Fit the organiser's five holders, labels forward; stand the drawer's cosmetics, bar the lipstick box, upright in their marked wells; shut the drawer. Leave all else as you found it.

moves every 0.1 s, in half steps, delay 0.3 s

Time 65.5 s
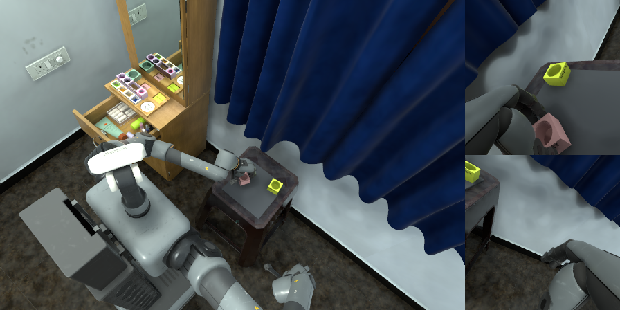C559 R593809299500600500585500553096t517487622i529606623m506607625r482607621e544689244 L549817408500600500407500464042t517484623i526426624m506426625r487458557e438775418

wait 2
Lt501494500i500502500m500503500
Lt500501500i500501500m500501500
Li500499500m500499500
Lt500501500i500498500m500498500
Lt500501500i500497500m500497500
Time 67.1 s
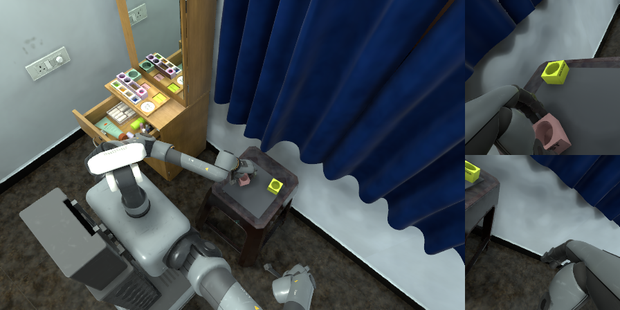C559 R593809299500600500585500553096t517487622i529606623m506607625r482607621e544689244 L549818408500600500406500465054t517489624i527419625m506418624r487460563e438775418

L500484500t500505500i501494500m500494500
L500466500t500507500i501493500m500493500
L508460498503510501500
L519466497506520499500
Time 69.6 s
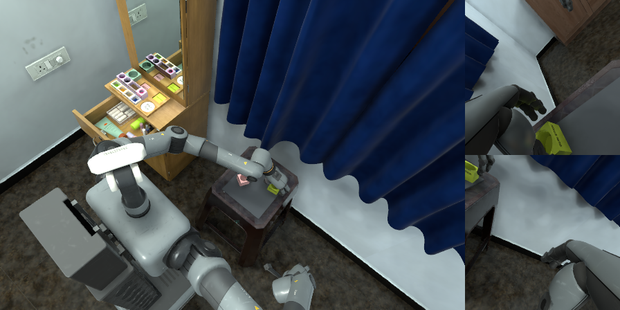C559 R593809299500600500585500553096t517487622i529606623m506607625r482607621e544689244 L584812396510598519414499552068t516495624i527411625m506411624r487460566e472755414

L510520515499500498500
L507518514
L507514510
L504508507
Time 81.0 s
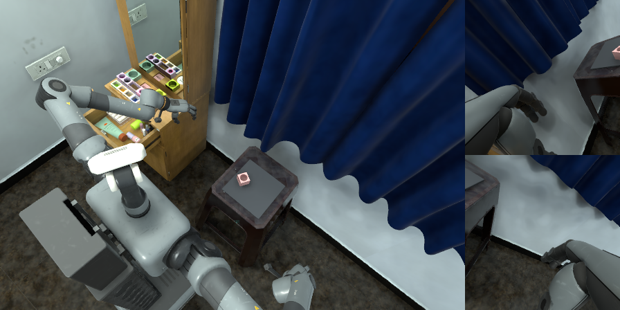C559 R593809299500600500585500553096t517487622i529606623m506607625r482607621e544689244 L477791467521597507409522465061t517492624i527415625m506415625r487460567e373710421

L537508471493474495500
L547512459492468493500
L550512457492464493500
L552512457490464494500
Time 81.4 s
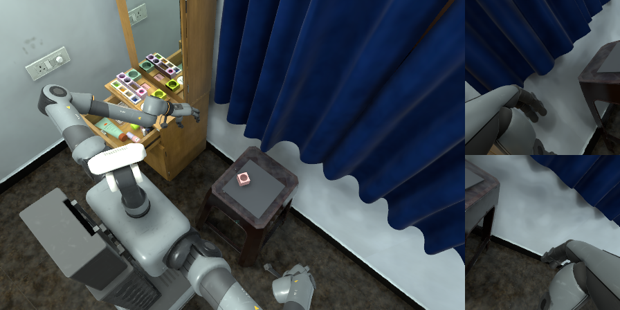C559 R593809299500600500585500553096t517487622i529606623m506607625r482607621e543689244 L482792463522597508414523455061t517492624i527415625m506415625r487460567e372717421

L553512454490464494500
L551514455492464493500
L551514455492464493500
L553514454490464494500e573588491
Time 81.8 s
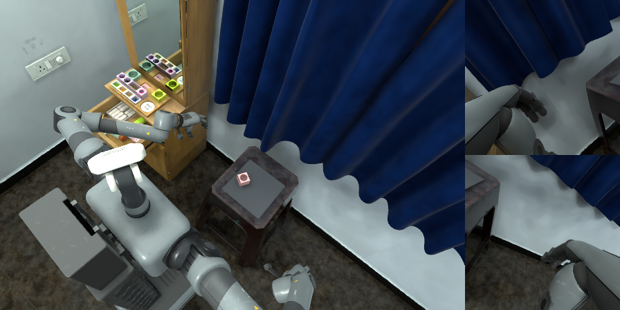C559 R593809299500600500585500553096t517487622i529606623m506607625r482607621e543689244 L493795453525596507430523432061t517492624i527415625m506415625r487460567e373743420

L555514453490464494500e580578490
L555514453490464494500
L555514453490464494500
L557514452490464494500
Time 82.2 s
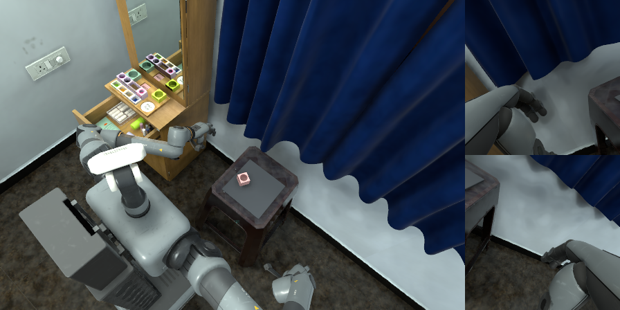C559 R593809299500600500585500553096t517487622i529606623m506607625r482607621e543689244 L505798443529595508453522414061t517492624i527415625m506415625r487460567e387765418

L559516449490464494500
L561516448490466494500e600540467
L562514445490466494500e598530463
L564516444490464494500e600522455
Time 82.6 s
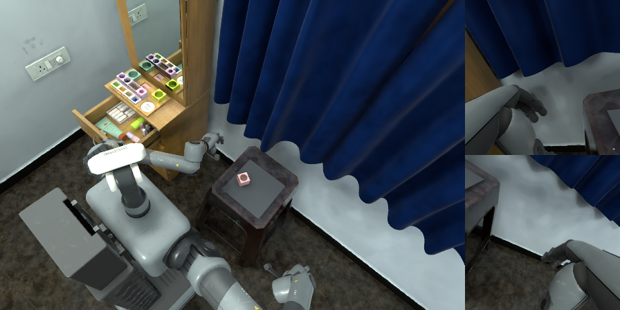C559 R593809299500600500585500553096t517487622i529606623m506607625r482607621e544689244 L520802431532594510483516403061t517492624i527415625m506415625r487460567e413783411

L566518443490464494500e600516449
L567518442490466494500e595508444
L567518442490466494500e593500443
L562518449492470493500
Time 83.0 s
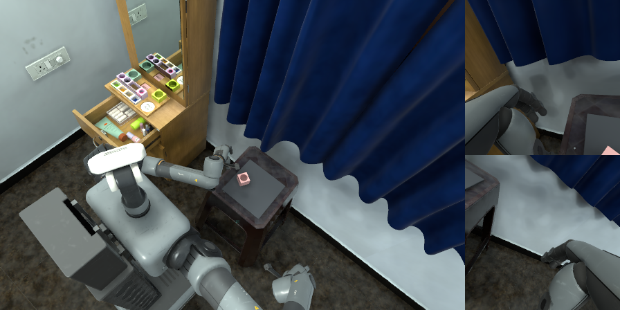C559 R593809299500600500585500553096t517487622i529606623m506607625r482607621e544689244 L532805421533593512507510401061t517492624i527415625m506415625r487460567e429787404

L549516460493476495500
L533510473496484495500
L516504488
hold
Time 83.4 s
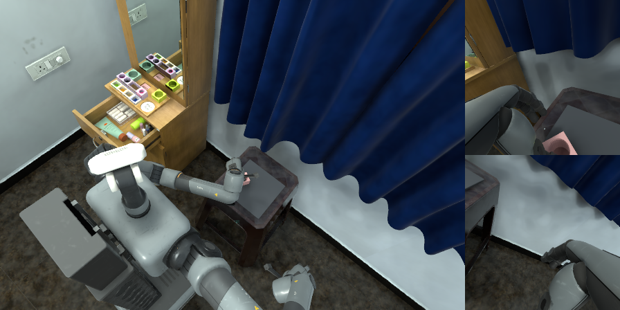C559 R593809299500600500585500553096t517487622i529606623m506607625r482607621e543689243 L547809408535593515533502406061t517492624i527415625m506415625r487460567e452787390

L498500501498500501500
hold
L500500500500500500500
L498504501i500499500m500499500
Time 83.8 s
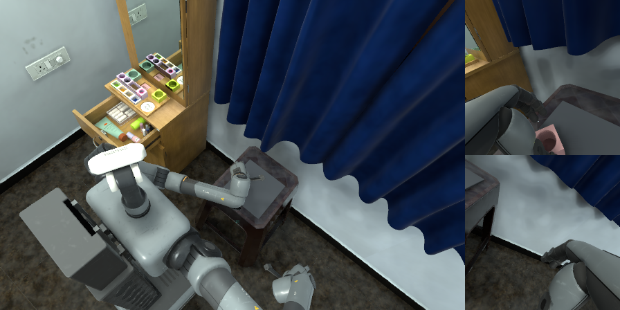C559 R593809299500600500585500553096t517487622i529606623m506607625r482607621e543689244 L549809407535592515536501407061t517492624i527415625m506415625r487460567e455786388

L497516504500502500500
L495526504
L496530502498502501500
L498528501
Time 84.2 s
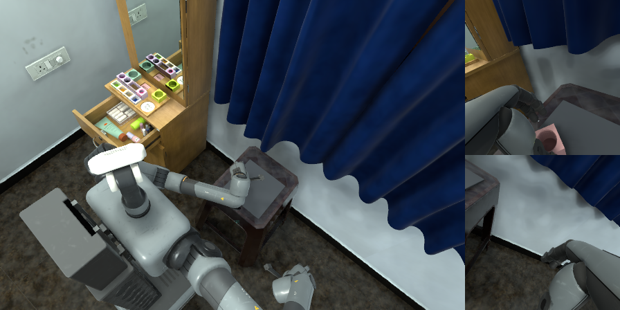C559 R593809299500600500585500553096t517487622i529606623m506607625r482607621e543689244 L549810407535592515536501407061t517492624i527415625m506414625r487460567e455786388

L498524501
L498518501
hold
hold
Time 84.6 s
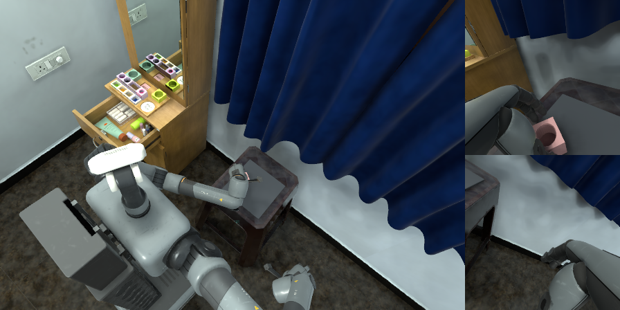C559 R593809299500600500585500553096t517487622i529606623m506607625r482607621e543689244 L548816407535593514535501406062t517492624i527414625m506414625r487460567e453788387

hold
Lt500496500i500505500m500505500
hold
Lt500496500i500505500m500505500
Lt500496500i500505500m500505500
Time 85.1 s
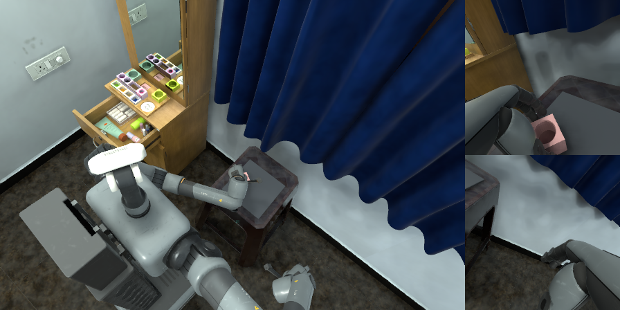C559 R593809299500600500585500553096t517487622i529606623m506607625r482607621e543689244 L548818407535593514535501406060t517492624i527415625m506415625r487460567e452788387

Li500505500m500505500
Lt500496500i500505500m500505500
Lt500496500i500505500m500505500
Lt500496500i500505500m500505500
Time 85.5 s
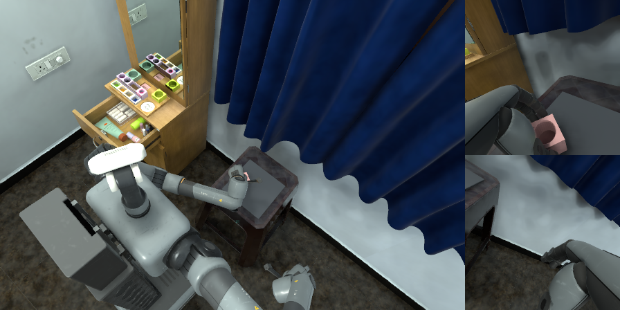C559 R593809299500600500585500553096t517487622i529606623m506607625r482607621e543689244 L548818408535593514535501406049t517487624i526422625m506422625r487460567e452788387

Lt500501500i500502500m500502500
Lt500496499m500501499
Lt500491499i500502500m500502499r500500498
Lt501488498i500504499m500504498r500500497
Lm500505499
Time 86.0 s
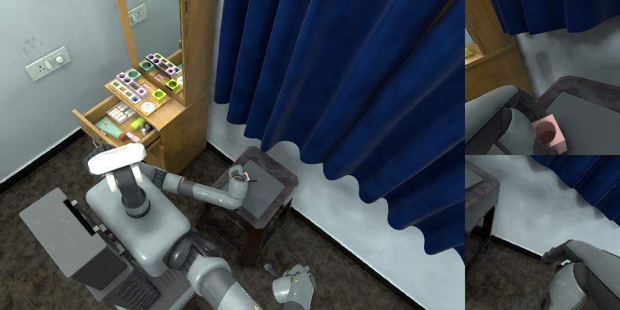C559 R593809299500600500585500553096t517487622i529606623m506607625r482607621e543689244 L548818408535593514535501406044t517486624i526426625m506426625r487460567e452788387

Lt501489499i499506499m500507499r500500497
L499494503r500500497
L493480508
L483462515r500500497e487500520
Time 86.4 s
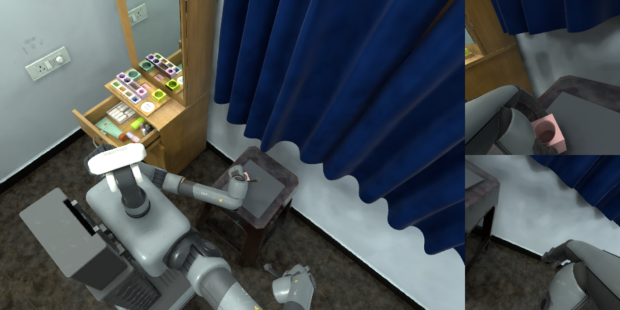C559 R593809299500600500585500553096t517487622i529606623m506607625r482607621e543689244 L548818407535593514535501406042t517484623i526425625m506425624r487460564e452788387

L465446524e477502527
L450438534
L438438542r500499498
L432442547501498502500
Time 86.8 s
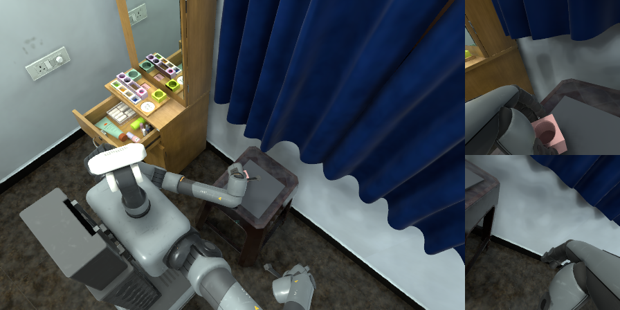C559 R593809299500600500585500553096t517487622i529606623m506607625r482607621e543689244 L546812410535593514535501406042t517484624i526426625m506426625r487460560e450788391

L426448550501494502500
L424454553501492502500r500499498e452500526
L422458554501492502500e455504513
L421462557501492502500e461512488
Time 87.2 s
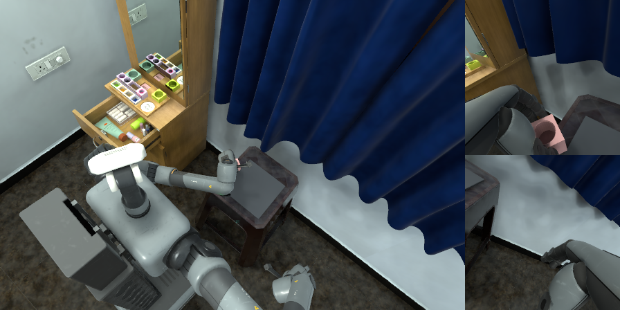C559 R593809299500600500585500553096t517487622i529606623m506607625r482607621e543689244 L532799419535593514536501407042t517484624i526426625m506426625r487459558e440790395

L422466558501492502500e465514479
L422468558502492504500e466510485
L422470558502492504500e467506496
L423472560501492502500e471504494
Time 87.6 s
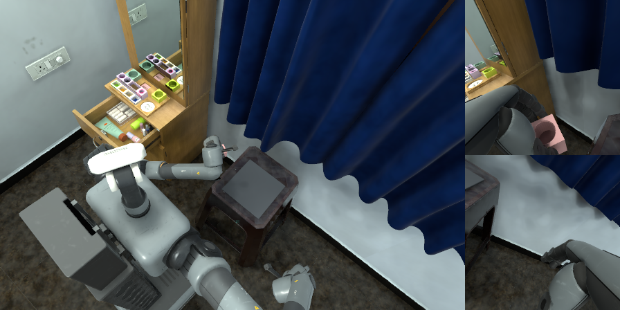C559 R593809299500600500585500553096t517487622i529606623m506607625r482607621e544689244 L517791430533593516540501409042t517484624i526426625m506426625r487458556e433791396

L424474562501492502500e484508477
L422476563502490504500e491510473
L422480563502490504500e485504492
L423480565501492502500e474498511
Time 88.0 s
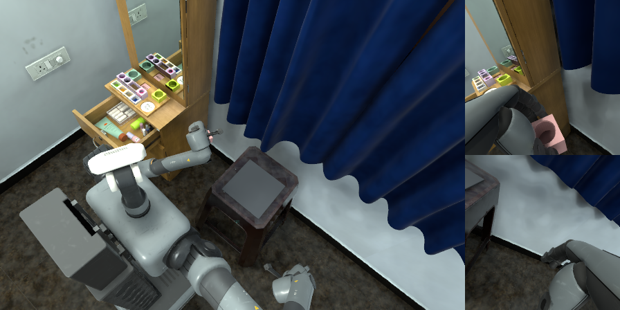C559 R593809299500600500585500553096t517487622i529606623m506607625r482607621e544689244 L497783444531593518546502411042t517484624i526426625m506426625r487458556e425793392

L424482567501492502500e471494519
L424484568502492504500e472492520
L426484567502490504500e473490522
L426486567501490502500e475490521
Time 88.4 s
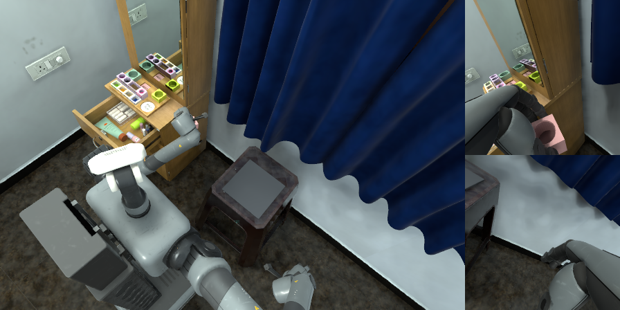C559 R593809299500600500585500553096t517487622i529606623m506607625r482607621e544689244 L480779459528594520551503414042t517484624i526426625m506426625r487458556e420793393

L425490570501492502500e475490521
L426492572502492504500e476488523
L428492571502490504500e478486524
L428494571501490502500e481486525
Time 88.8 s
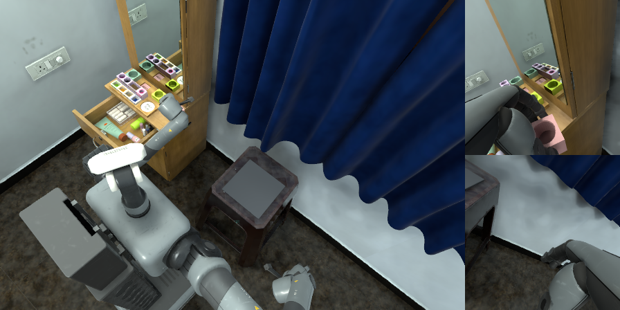C559 R593809299500600500585500553096t517487622i529606623m506607625r482607621e544689244 L463776474525594522557504418042t517484624i526426625m506426625r487458556e415791398

L429498573501490502500e481484525
L430500575502490504500e481482525
L432504576504490503500e482480527
L433510577503488501500e485480528
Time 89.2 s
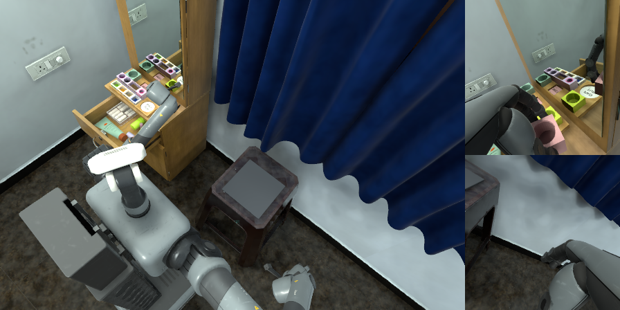C559 R593809299500600500585500553096t517487622i529606623m506607625r482607621e544689244 L447774490522595523562505422042t517484624i526426625m506426625r487458556e411787403

L436516578502488504500
L441524576502488504500
L448536570502488504500
L457544561502486504500
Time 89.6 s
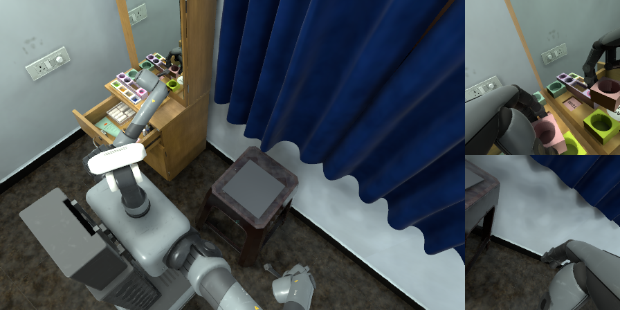C559 R593809299500600500585500553096t517487622i529606623m506607625r482607621e544689244 L432776506519595525568506427042t517484624i526426625m506426625r487458556e407783409

L471550541502488504500
L486550522502490504500
L496544506
L502532499501496502500
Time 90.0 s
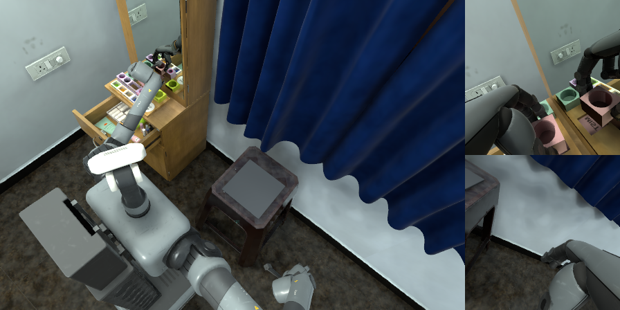C559 R593809299500600500585500553096t517487622i529606623m506607625r482607621e544689244 L422783520514595527574508433042t517484624i526426625m506426625r487458556e407780413

L503518496
hold
hold
hold
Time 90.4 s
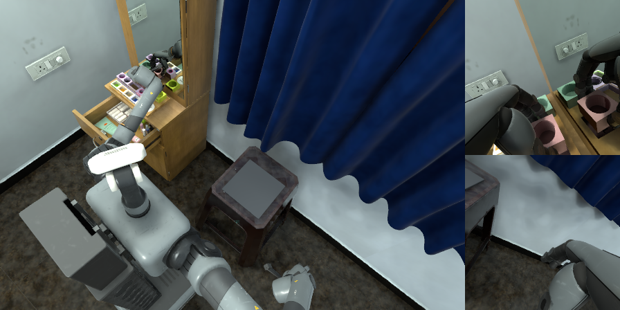C559 R593809299500600500585500553096t517487622i529606623m506607625r482607621e544689244 L420792522511595528577509437042t517484624i526426625m506426625r487458556e408781412

L501500502
hold
L499504503
L500508500e493498499
L504508498
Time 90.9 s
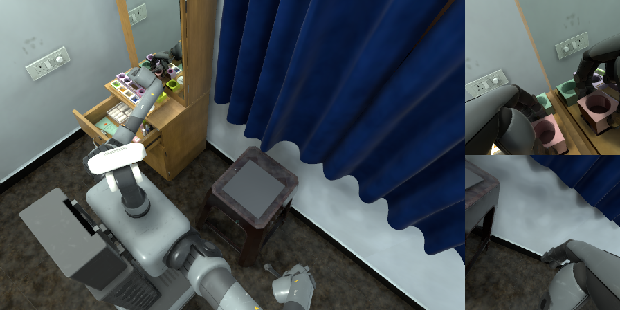C559 R593809299500600500585500553096t517487622i529606623m506607625r482607621e544689244 L420793522511595528577510437042t517484624i526426625m506426625r487458556e408781412

L504504500
L500504500499500494500
L496506500501500484500t502488498m500506498r500499500
L493508499502500481500
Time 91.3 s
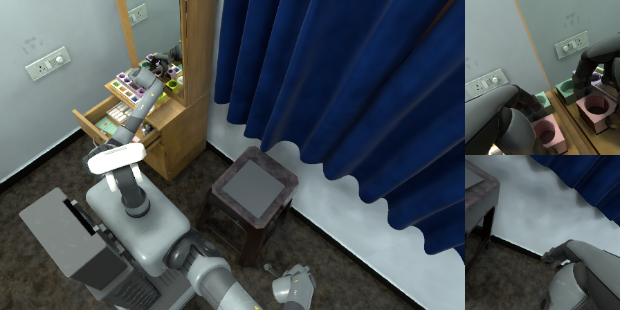C559 R593809299500600500585500553096t517487622i529606623m506607625r482607621e544689244 L420794522511595528577510437042t517484624i526426625m506426625r487458556e407781412

L493508499503500483500
L496506500502500490500
hold
hold
